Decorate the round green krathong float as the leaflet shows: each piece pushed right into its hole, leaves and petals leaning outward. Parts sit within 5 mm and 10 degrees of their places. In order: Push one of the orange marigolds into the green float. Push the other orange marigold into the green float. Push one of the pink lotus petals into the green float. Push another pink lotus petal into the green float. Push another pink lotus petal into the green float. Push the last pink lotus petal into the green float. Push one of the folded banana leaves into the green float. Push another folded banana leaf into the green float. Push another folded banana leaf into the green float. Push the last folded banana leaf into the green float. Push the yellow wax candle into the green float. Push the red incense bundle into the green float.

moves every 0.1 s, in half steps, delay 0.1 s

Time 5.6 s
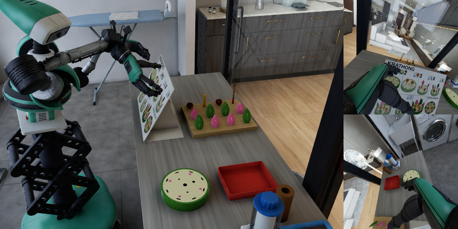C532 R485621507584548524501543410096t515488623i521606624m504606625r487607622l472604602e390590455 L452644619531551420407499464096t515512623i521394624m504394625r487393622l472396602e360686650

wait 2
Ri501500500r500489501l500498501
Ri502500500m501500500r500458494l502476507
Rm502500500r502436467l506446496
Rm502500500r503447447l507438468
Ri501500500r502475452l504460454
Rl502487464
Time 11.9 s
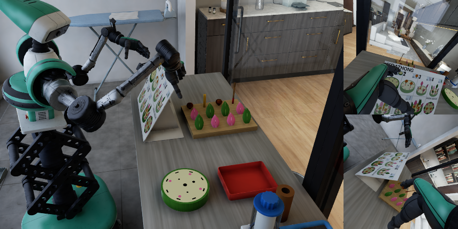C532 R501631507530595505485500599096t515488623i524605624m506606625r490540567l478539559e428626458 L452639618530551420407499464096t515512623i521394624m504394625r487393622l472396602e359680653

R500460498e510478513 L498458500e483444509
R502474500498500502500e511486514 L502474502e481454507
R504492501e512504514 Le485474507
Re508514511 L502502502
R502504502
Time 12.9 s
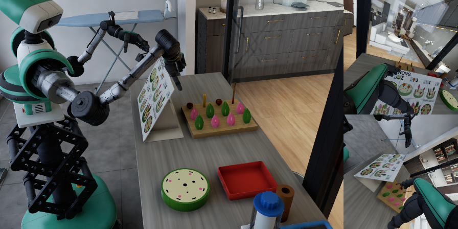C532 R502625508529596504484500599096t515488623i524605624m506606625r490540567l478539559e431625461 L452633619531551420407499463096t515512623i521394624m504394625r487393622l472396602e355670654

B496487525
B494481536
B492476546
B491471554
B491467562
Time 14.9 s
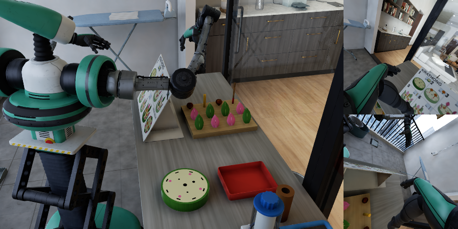C532 R522625586517596524417500556096t515488623i524605624m506606625r490540567l478539559e507625503 L407632625580551468463499407096t515512623i521394624m504394625r487393622l472396602e315670579

hold
hold
hold
hold
hold
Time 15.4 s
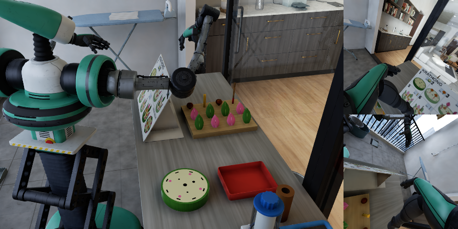C532 R522625586517596524417500556096t515488623i524605624m506606625r490540567l478539559e507625503 L407633626580551468463499407096t515512623i521394624m504394625r487393622l472396602e315670579

Re501486488
Re502476481
R498498499e502476484
Re501482488
R500498500e502484491
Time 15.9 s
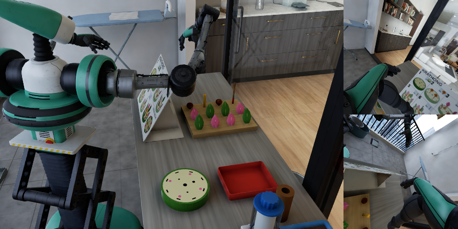C532 R522625586517596524417500556096t515488623i524605624m506606625r490540567l478539559e507620499 L407633626580551468463499407096t515512623i521394624m504394625r487393622l472396602e315670579

Re503482490
hold
Re501490493
hold
Re500488497
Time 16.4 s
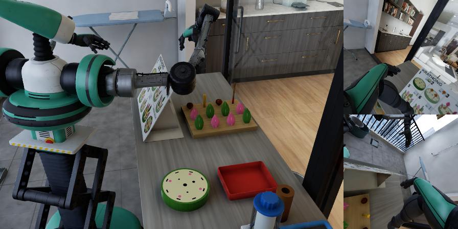C532 R522625586517596524417500556096t515488623i524605624m506606625r490540567l478539559e507617497 L407632626580551468463499407096t515512623i521394624m504394625r487393622l472396602e314670578

Re499490494 Le499502502
hold
hold
hold
hold
R499516502t500505501i500491501m500494500
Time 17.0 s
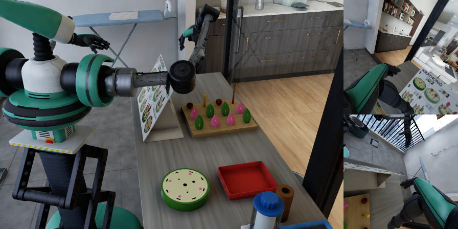C532 R522625586516596524417500556096t515488623i524605624m506606625r490540567l478539559e507616497 L407633626580551468463499407096t515512623i521394624m504394625r487393622l472396602e314670579

R496538505t500511501i500486501m500489500
R495560506t500511501i500486501m500488500
R494576508500498500500t500513500i500489500m500488500
R494588508t500512500i500490500m500488500
R493594509500498500500t500511500i500496500m500489500
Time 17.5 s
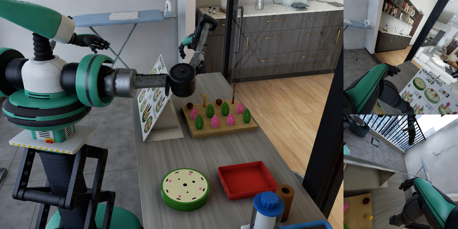C532 R521640588516596524417500556073t515502624i524588626m506592625r490540567l478539559e507617492 L407633626580551468463499407096t515512623i521394624m504394625r487393622l472396602e314670579

R493594509t500506500i500496500m500495500
R493594509t500501500i500499500m501500500
R494594508501498498500t500508500i500495500m500497500r500500498l501500499
R494594508t500501500i500499500m500498500r500500499l501500500
R494592508t500507500i500497500m500496500
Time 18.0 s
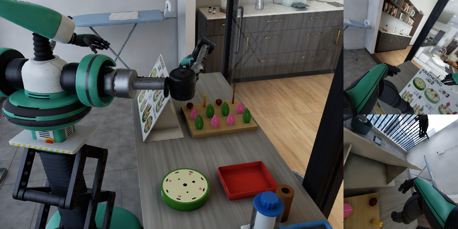C532 R519666590517596524416501554055t515512624i524582626m506584625r490540566l479539559e507619490 L407633626580551468463499407096t515512623i521394624m504394625r487393622l472396602e314670579

R494588508t500498500i500501500m500499500r500500501
R496572505500498500500
R499552502m500501500
R500528500t500498500
R500508500
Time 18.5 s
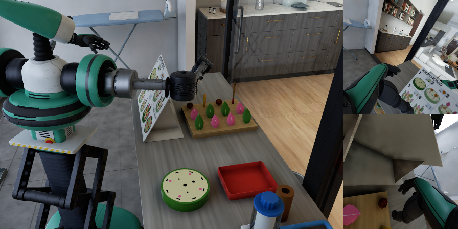C532 R518686591516596524415501553055t515512624i524582626m506582625r490540566l479539559e507622493 L407633626580551468463499407096t515512623i521394624m504394625r487393622l472396602e314670579

R498500499
hold
R501500498t500503500i500497500m500497500
R504514498499500502500t500505500i500495500m500495500
R505528496t500505500m500495500
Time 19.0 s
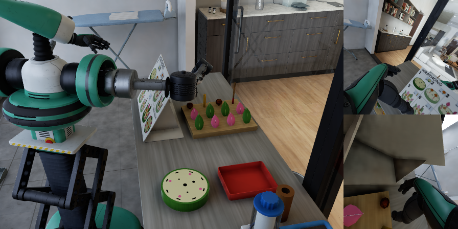C532 R518686591516596524415501553053t515513624i524581626m506581625r490540566l479539559e507622493 L407633626580551468463499407096t515512623i521394624m504394625r487393622l472396602e314670579

R505540496498500503500t500505500i500495500m500495500
R505546496t500504500i500494500m500495500
R501546498t500504500m500495500
R501540498498500499500t500504500i500494500m500495500
R498532499t500504500i500494500m500495500
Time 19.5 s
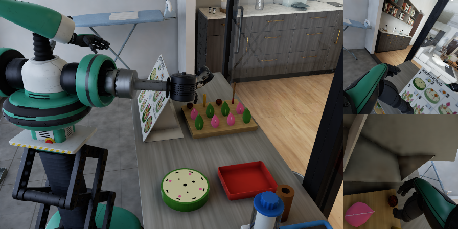C532 R519698590515596523415500553038t515519624i524572626m506573625r490540566l479539559e507625496 L407633626580551468463499407096t515512623i521394624m504394625r487393622l472396602e314670579

R500524500t500504500i500494500m500495500
R500514500t500504500i500494500m500495500
Rt500505500i500494500m500495500
Rt500505500i500494500m500495500
Rt499500500i500499500m500495500
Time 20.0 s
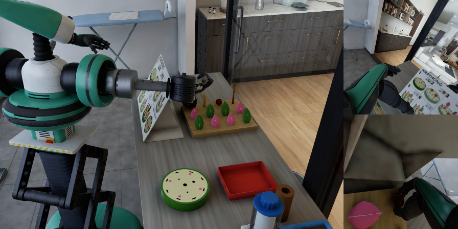C532 R519703590515596522415501553026t515524625i524565626m506566626r490540566l479539559e507626497 L407633626580551468463499407096t515512623i521394624m504394625r487393622l472396602e314670579

Rt500504499i500497499m500498499r500500499
Rt500509498i499495498m500497498r500500497l500501498
Rt501509498i499496498m500499498l500500497
Rt501506499i499497499r500500497
R500496500r500500497l500500498
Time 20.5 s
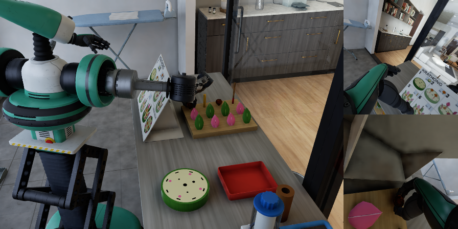C532 R519703590515596522415501553024t515525624i524564625m506565625r490540564l479539557e507626497 L407633626580551468463499407096t515512623i521394624m504394625r487393622l472396602e314670579

R500488500m500497500l501501498
R500478500r500501498
R500472500t500506499r500501498l500501498
R500464500
R500448497500504500500r500501498
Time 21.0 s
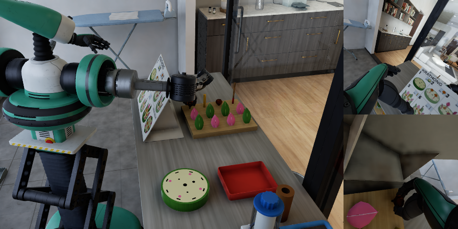C532 R519698590515596522415501553025t515525625i524564626m506565626r490540561l479540554e507625495 L407633626580551468463499407096t515512623i521394624m504394625r487393622l472396602e314670579

R501430493500508500500t501507499i500496499m500497499
R501414483500516500500r500501499
R501408473500524500500l500500499
R501414466503530500500i499496499m500497498r500501499
R502424461503534500500t501508498
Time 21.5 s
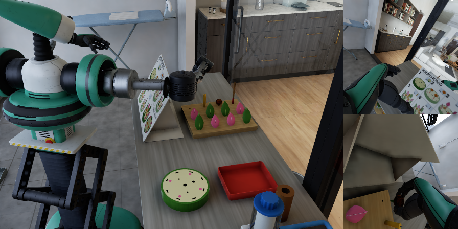C532 R520677586519596520424501565024t515525625i524563626m507565626r490542559l478540553e505617483 L407633626580551468463499407096t515512623i521394624m504394625r487393622l472396602e314670579

R504436455500534500500r500501499l501501499
R506446454500532500500e477476439
R506458454500528500500e476482443
R504468455500520500500
R503482470500510500500
